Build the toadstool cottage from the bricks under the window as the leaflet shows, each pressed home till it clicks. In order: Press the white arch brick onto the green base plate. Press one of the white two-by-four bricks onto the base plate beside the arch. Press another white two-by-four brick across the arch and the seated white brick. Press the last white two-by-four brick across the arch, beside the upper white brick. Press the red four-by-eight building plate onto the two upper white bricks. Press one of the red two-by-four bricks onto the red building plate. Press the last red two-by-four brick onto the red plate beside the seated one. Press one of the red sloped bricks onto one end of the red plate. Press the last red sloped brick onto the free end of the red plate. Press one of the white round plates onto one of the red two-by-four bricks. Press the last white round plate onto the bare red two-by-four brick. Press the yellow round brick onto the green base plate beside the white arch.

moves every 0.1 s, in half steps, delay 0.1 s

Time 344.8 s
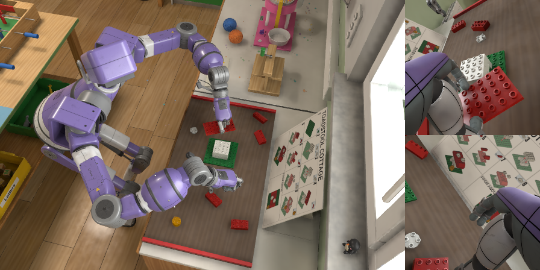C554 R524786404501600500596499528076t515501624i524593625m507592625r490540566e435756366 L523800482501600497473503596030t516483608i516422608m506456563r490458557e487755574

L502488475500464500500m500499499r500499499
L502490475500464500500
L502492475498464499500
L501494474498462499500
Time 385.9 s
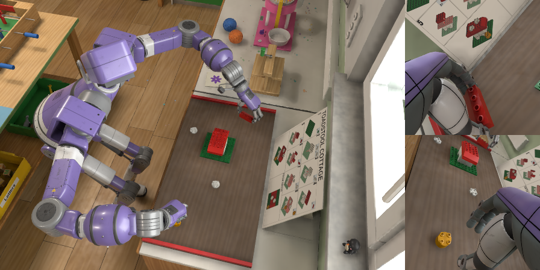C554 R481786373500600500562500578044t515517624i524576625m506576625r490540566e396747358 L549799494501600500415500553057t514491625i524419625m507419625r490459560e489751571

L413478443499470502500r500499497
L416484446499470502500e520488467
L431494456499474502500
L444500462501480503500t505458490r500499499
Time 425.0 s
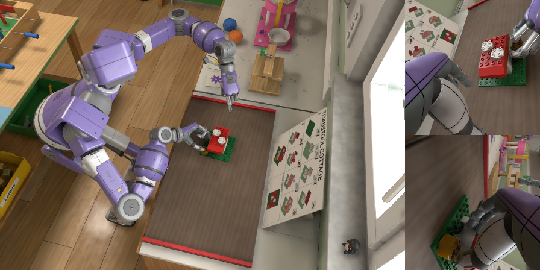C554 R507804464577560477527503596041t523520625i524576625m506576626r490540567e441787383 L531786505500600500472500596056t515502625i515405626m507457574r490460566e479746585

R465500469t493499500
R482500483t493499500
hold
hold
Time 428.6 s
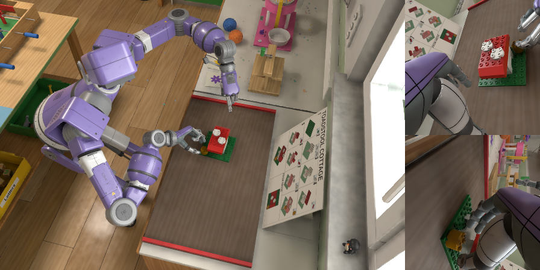C554 R502804460577560477527503596042t515518624i524576625m506576626r490540567e436786379 L531786505500600500472500596056t515502625i515405626m507457574r490460566e479746585

hold
R501500498
hold
R498500499
R499498504
R509498516
R523500527
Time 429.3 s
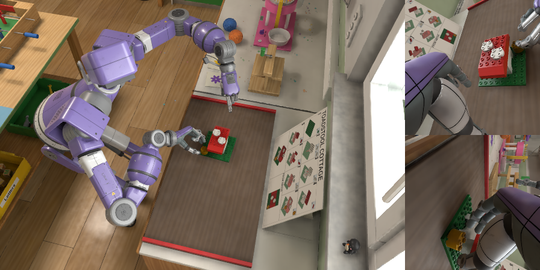C554 R502804460577560477527503596042t515518624i524576625m506576626r490540567e437787380 L531786505500600500472500596056t515502625i515405626m507457574r490460566e479746585

R528500533
R526500532
R515506520
R506512506
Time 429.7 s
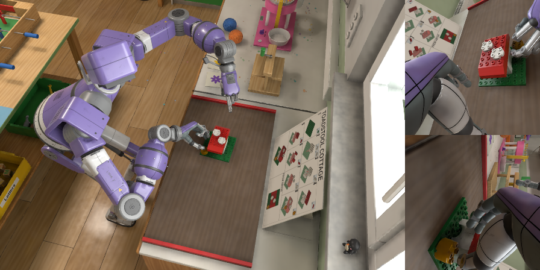C554 R508804467577560477527503596042t515518624i524576625m506576626r490540567e443789386 L531786505500600500472500596056t515502625i515405626m507457574r490460566e479746585

R500514500
R500514500e495500497
R500516500e495500497
R504516498
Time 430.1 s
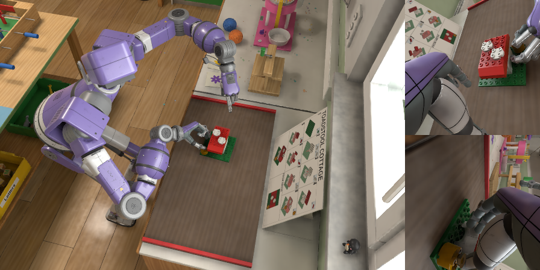C554 R508807467577560477527503596043t515518624i524576625m506576626r490540567e442789386 L531786505500600500472500596056t515502625i515405626m507457574r490460566e479746585

R504518498
R504518498
R505516496t505500500
Rt507501501
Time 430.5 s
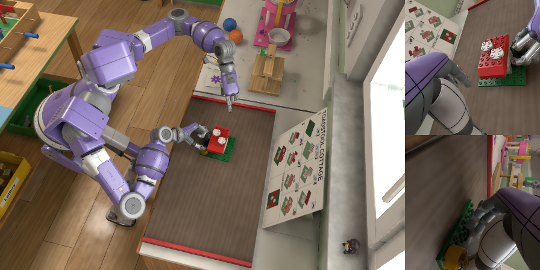C554 R508809468577559477527503596043t509518624i524576625m506576626r490540567e442790386 L530786505500600500472500596056t515502625i515405626m507457574r490460566e479746585

R505506496t509501501
R504500498t510501501
R501498498t511500501
R498496499t511500501
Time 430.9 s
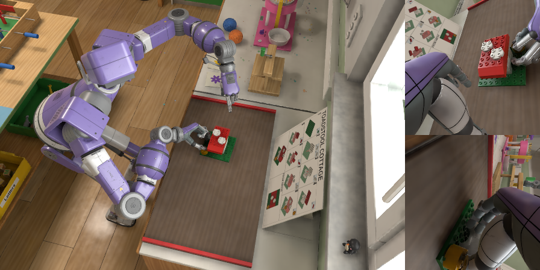C554 R508808467577559476527504596042t512518624i524576625m506576626r490540567e442790386 L531786505500600500472500596056t515502625i515405626m507457574r490460566e479746585

R498490499
R498484499t509500500
R497484501
R497484498t503500500
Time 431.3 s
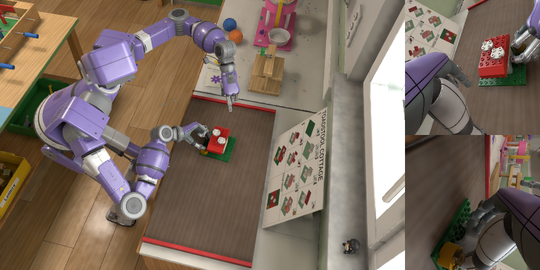C554 R508806467577560477527503596042t520518625i524576625m506576626r490540567e443788386 L531786505500600500472500596056t515502625i515405626m507457574r490460566e479746585

R489490488t500501500
R479496474t495500500
R472502467t494500500
R474502468t495499500
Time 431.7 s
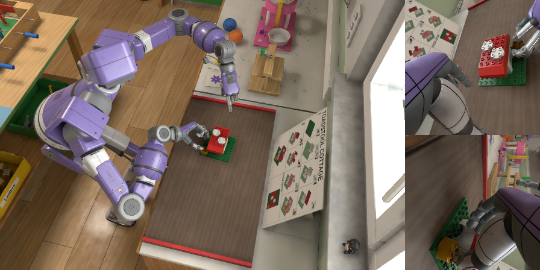C554 R505804463577560477527503596042t519519625i524576625m506576626r490540567e439787381 L531786505500600500472500596056t515502625i515405626m507457574r490460566e479746585

R482500480
R494500494
hold
hold
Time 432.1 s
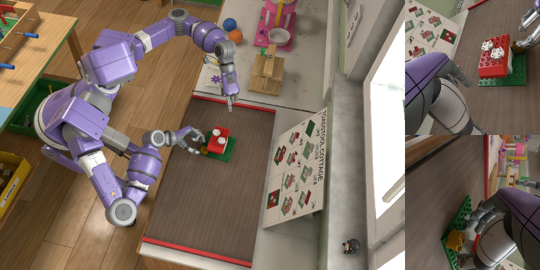C554 R502804460577560477527503596042t516518625i524576625m506576626r490540567e436786379 L531786505500600500472500596056t515502625i515405626m507457574r490460566e479746585

R507498507504502515500
R516496516511502529500
R519494522514504536500
R517494521513504538500
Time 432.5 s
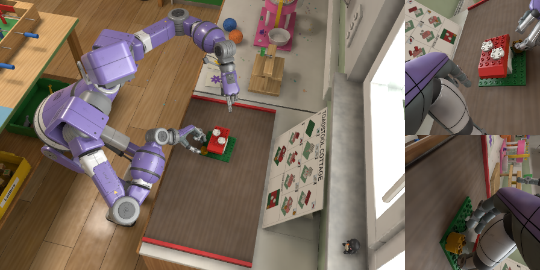C554 R504804462568571479527502596042t515518625i524576625m506576626r490540567e442784382 L531786505500600500472500596056t515502625i515405626m507457574r490460566e479746585

R517492521513504538500e545474519
R518494520514504536500
R520496521514504536500
R518498520514504533500
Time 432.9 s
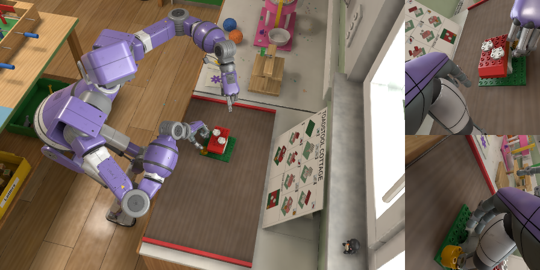C554 R507804467545588485530500595042t515518625i524576625m506576626r490540567e451779386 L531786505500600500472500596056t515502625i515405626m507457574r490460566e479746585

R511504512510502521500
R503512502
R498516499
R498516499
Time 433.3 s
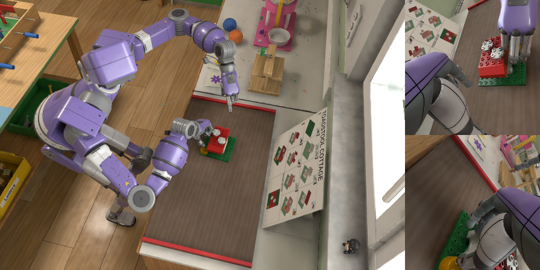C554 R508805469533594490531499595042t515518625i524576625m506576626r490540567e453779388 L531786505500600500472500596056t515502625i515405626m507457574r490460566e479746585

R501522498499500502500t501500500
R502524497
R501522496
R502526497
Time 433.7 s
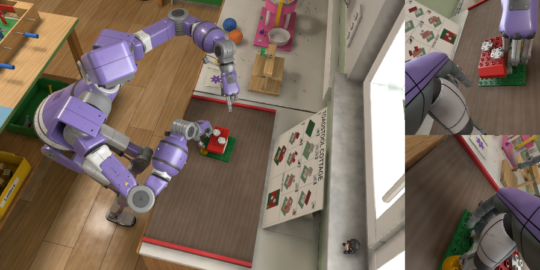C554 R508807469533594489531500595042t513519624i524576625m506576626r490540567e452780388 L531786505500600500472500596056t515502625i515405626m507457574r490460566e479746585

R503526495t504499501
R505524496
R505516496t506499501
R504508498t507499502
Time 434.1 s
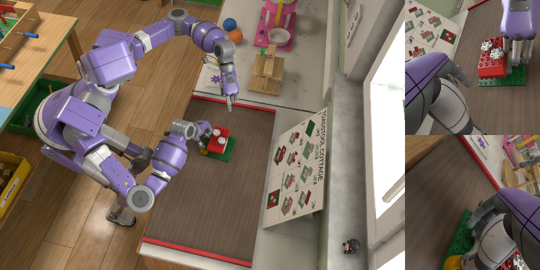C554 R508807469533594488532501595042t512519623i524576625m506576626r490540567e453780389 L530786505500600500472500596056t515502625i515405626m507457574r490460566e479746585

R504502498
R501496498t506499501
R500490500r500501499
R498484499
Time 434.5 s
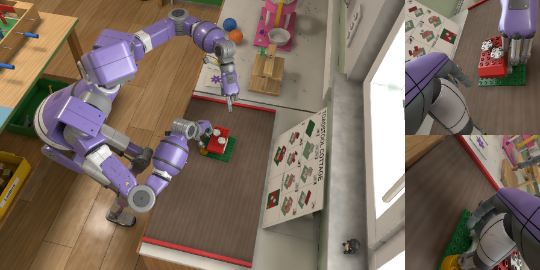C554 R508806469532594489531500595042t517518625i524576625m506576626r490540567e453779388 L531786505500600500472500596056t515502625i515405626m507457574r490460566e479746585

R491484489t499500500
R481488478t497500500
R477492473t497500500
R481492475
